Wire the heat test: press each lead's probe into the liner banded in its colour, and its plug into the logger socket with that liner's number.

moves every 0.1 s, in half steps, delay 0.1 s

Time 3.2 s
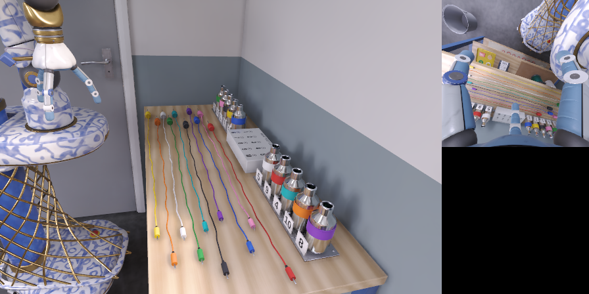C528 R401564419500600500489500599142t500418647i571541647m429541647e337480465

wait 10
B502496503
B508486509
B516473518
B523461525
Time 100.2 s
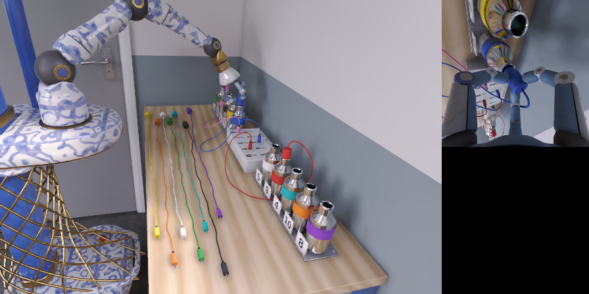C528 R525596546554584499584446495025t500479631i518510632m482510631e424509517

R506532500
R506530500
R506530502
R506530500500500500500
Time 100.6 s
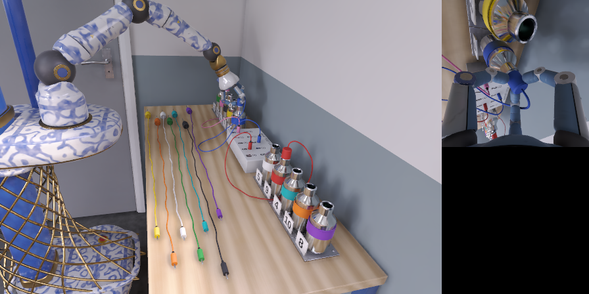C528 R525600546554584499584446495025t500480631i518511632m482510631e425511518

hold
hold
R508514500
R508502500t500521486
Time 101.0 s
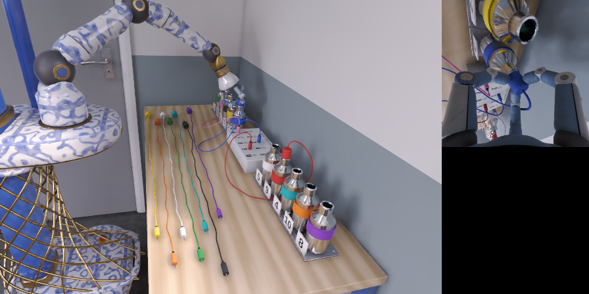C528 R525600546555584500584445495025t500481630i518512631m482511631e425511518

R506500500t500515491i478486483m523487482
Rt500502498i493496495m507497495
R506502500t500493501i505503500m494504500
Rt500491501i507505501m492506501
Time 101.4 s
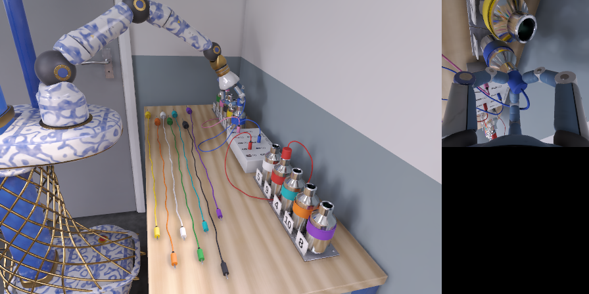C528 R525599546554584499584446495026t500478631i519510631m482509632e425511518

Rt500491502i508505501m492507501
Rt500495501i505503501
Ri502501500m498502500
R500500500t500501500i499500500m501500500
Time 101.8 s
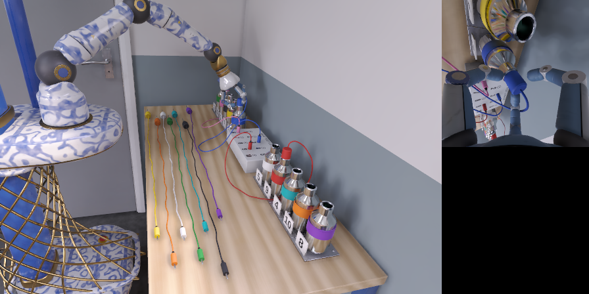C528 R526600546554584499584446495045t500470633i526515632m474515632e425511518

hold
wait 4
R498496499
R492480500
R482462499t500503500i498499500m502499500
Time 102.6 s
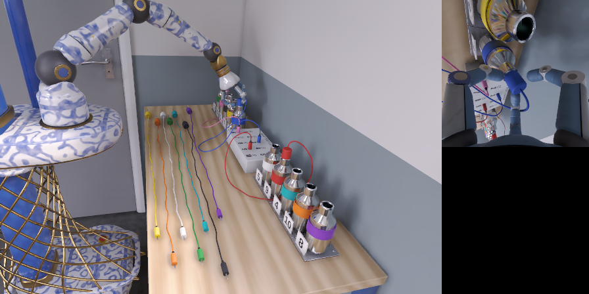C528 R525599546554584499584446495042t500471633i525515632m475515632e425511518

R473448491500498500500t500506500i496498500m504498500
R469446477497496503500t500505500
R471468447489484511500t500504500i496497500m504498500
R477494415479472517500t500498500i500499500m500499500
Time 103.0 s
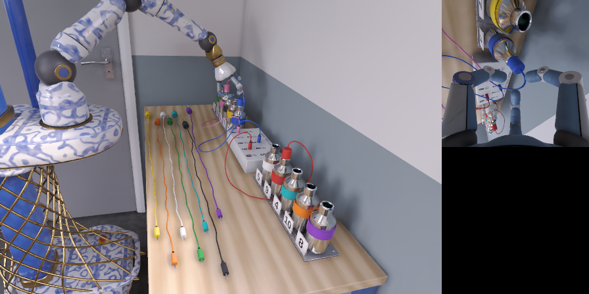C528 R519589542553585500585447499034t500476633i522513632m479513632e419502515

R481512393476466520500t500505497i492495496m508495496
R480520383473462522500t500501500i499499500m501499500
R479522378473462522500t500504498i493496497m507496497
R479522378473462524500t500512494i485491490m515491490
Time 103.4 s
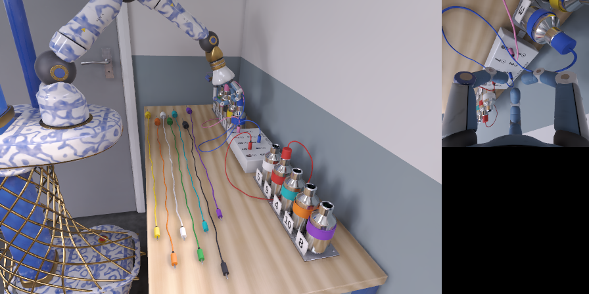C528 R514592518541591495587463531025t500478631i518510631m483510631e422494501

R481522379473462524500t500501500i498499500m502499500
R483522379473464522500t500497503i505503504m494503504
R485522380473464522500
R485522380473462522500
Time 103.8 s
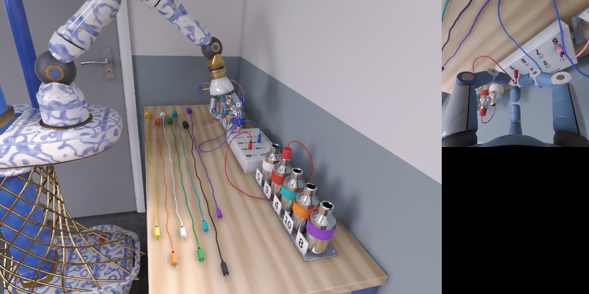C528 R510597491528595486578486560019t500480631i515508630m485508630e426492488

R485524380471462521500i503502501
R487524378471462521500
R489524379473464522500
R491524380473464522500
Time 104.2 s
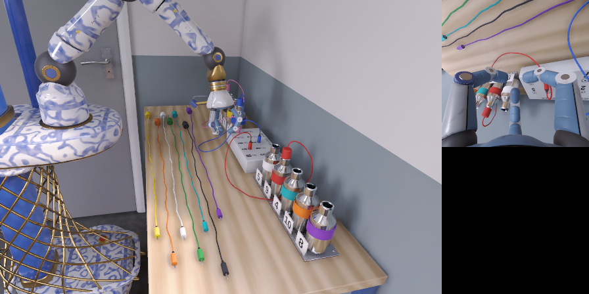C528 R506602464518595473557512581028t500478633i519511632m481511633e430493479

R491524380471462521500
R491524380471462521500
R491524380471462521500e523524483
R492528384472462519500
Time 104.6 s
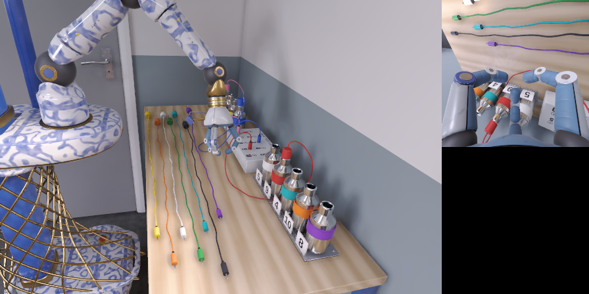C528 R504608436512590458528537588028t500478633i519511632m481511633e436497472

R495542403474464520500
R497556425474466518500
R500566452477470515500
R500570475480474513500
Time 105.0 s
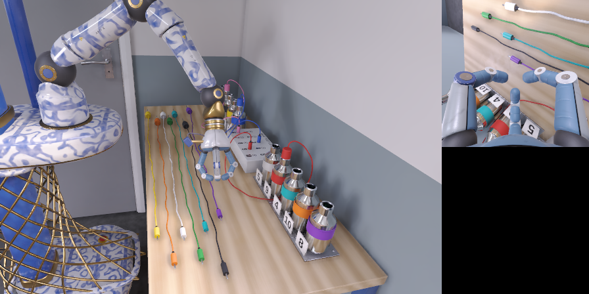C528 R503618416511583445498556583028t500478633i519511632m481511633e442505469

R503558488485480508500
R503542497490486506500
R500522500
hold
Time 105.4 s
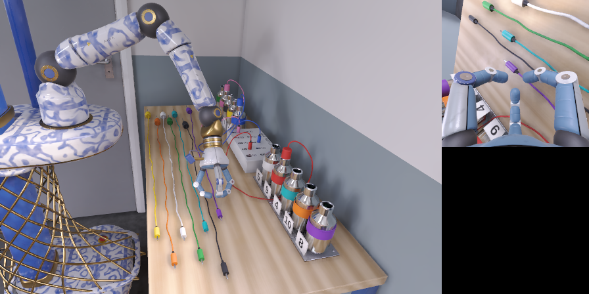C528 R503629413513578439482563576028t500478633i519511632m481511633e449516474

hold
hold
R505506489
R508514477
R508520477500498500500
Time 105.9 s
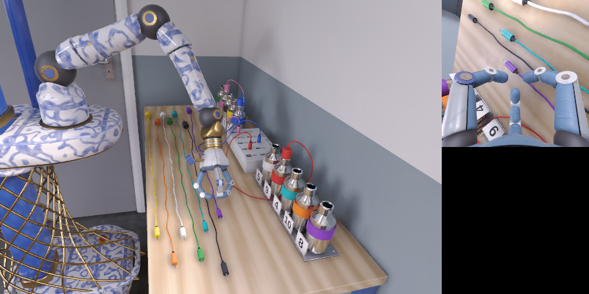C528 R503630412513578439483563576028t500478633i519511632m481511633e450518474

R505520483
R504518485
R503516488t500504500i498499500m503499500
R502512494t500506500i496498500m504498500
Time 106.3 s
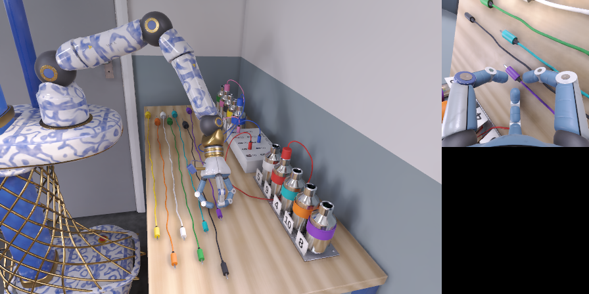C528 R505634408514578439482563576028t500478633i519511632m481511633e452522471

R501506498m505498500
Rt500505499i496498500m504498500
R500504500i496498500m504498500
R500504500t500504500i496498501m504498500
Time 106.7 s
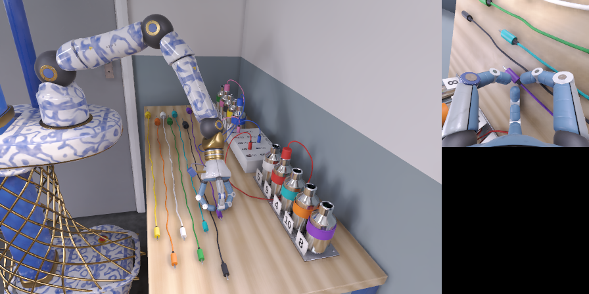C528 R505635407514578439482563576018t500484633i515508632m485508632e452523471

Rt500503500i496499501m505499500
Rt500504500i496499500m505499500
Rt500499500i496498500m505498500
Rt500500499i498500499m501500499
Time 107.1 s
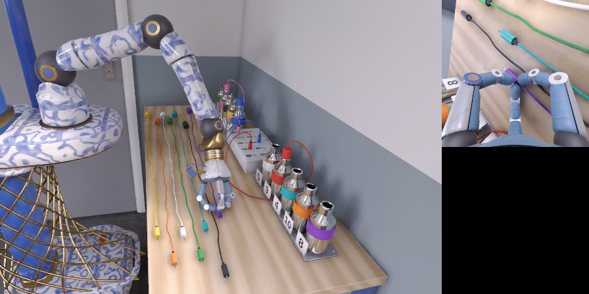C528 R505636407514578439482563576010t500487633i512506633m489506633e452524471

Rt500503498i495498497m504498497
Rm504498496
Rt500504499
R500500500i495498497m505498497
R500492500t500503499m505497496
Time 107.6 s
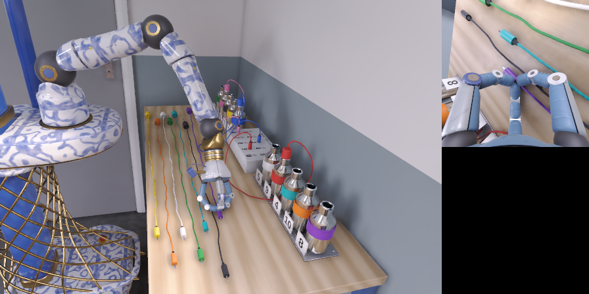C528 R505636407514578439482563576006t500489631i510505632m491505632e452524471

R501478502t500503499i494497496m506496496
R498462508t500502500i495498497m505497497
R496450514
R499440527505504497500i495499497
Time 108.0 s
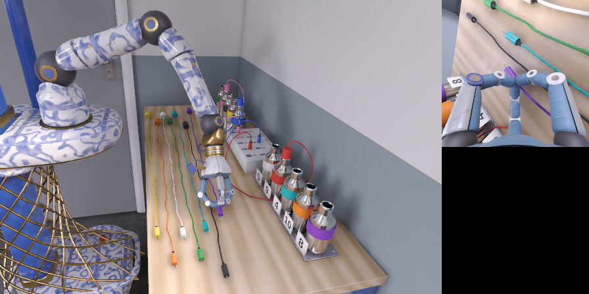C528 R505631408514578439482563576003t500492630i509504632m491503632e451520471

R503436542511508497500t500501500m505499497
R510440565524516494500i495498497
R516446581536522489500t500502499i494498496m506498496
R519448590543526487500t500502499i493497496m507497496
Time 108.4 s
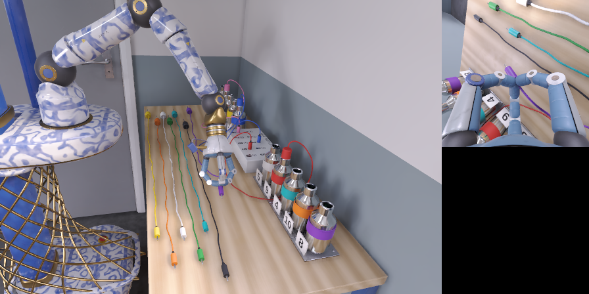C528 R505618418513583446489556582002t500492630i509504632m491503632e444508469

R520450594545526487500
R520454596545526487500t500502499
R522460597545526487500t500503499i492497495m508497495
R523466597547526488500
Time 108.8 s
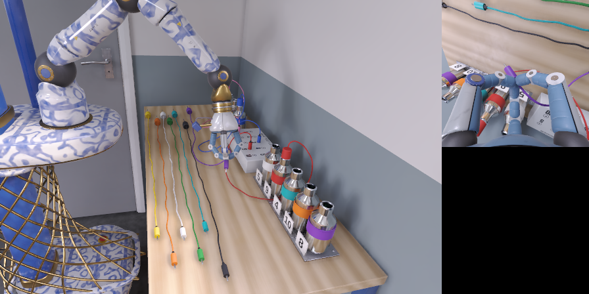C528 R509608439515595471511527596002t500492630i509504632m491503632e437498462

R525474598547526488500
R527482600547528486500
R527490600545528485500
R529496601545526485500
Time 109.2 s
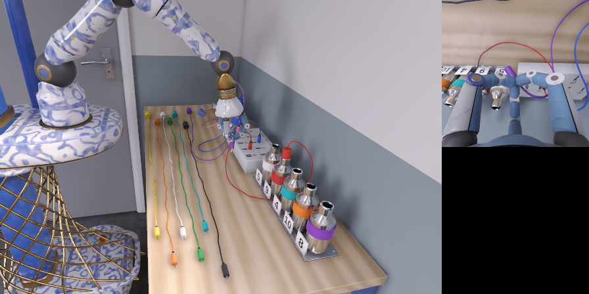C528 R515602461522598500531493595002t500493631i509504632m491503633e434496458

R530500603545526485500
R531504601545526487500
R530510597545526487500
R532522573541524486500
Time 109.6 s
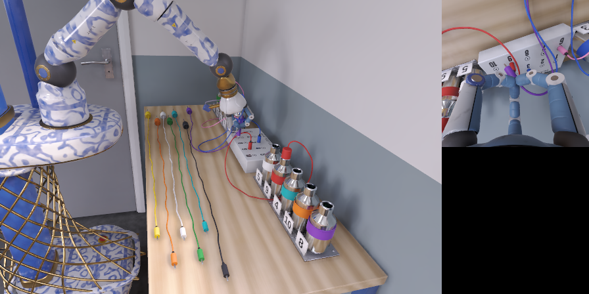C528 R522602485534590526546460579002t500493631i509504632m491503633e436498456

R531534546534520488500
R527536522527514493500
R520530510518510494500
R510516503509506496500
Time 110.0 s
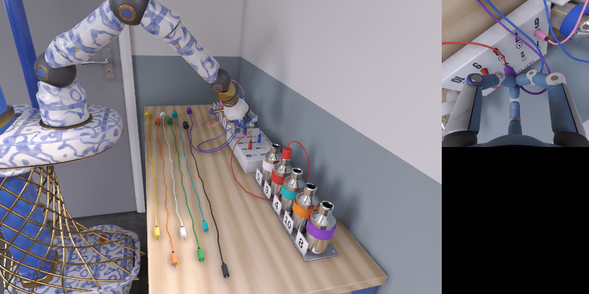C528 R529607496545579541553439560002t500493631i509504632m491503633e441507448

Rt500501499i494498496m506498496
hold
R501502498
R501504498501500498500t500501500
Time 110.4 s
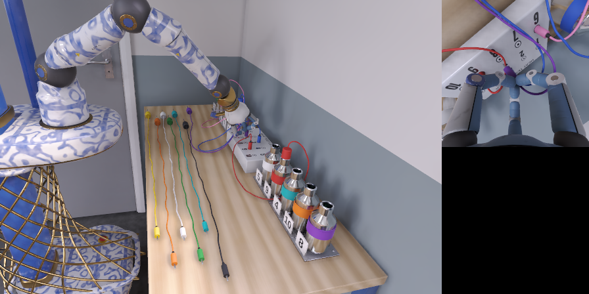C528 R530609497548577543553436556002t500493630i509504632m491503633e442510445

R501510498502500494500
R500516500504500493500
R499518504
R498516508501500498500
